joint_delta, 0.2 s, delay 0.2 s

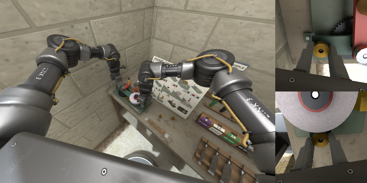R joints 94 -9 -110 82 -70 7 -66, 482 47 69, 0 0 -100, 93 -38 0, 28. L joints 97 24 -121 68 -65 16 -89, 629 292 69, 0 0 -100, -71 -70 0, 27. Torso joints 775. Base. Camera 126 16 618, 64 14 -76, 21 -98 0

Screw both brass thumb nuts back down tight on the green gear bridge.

R498496498500502500993472 L518486444508542529040473 B500500500
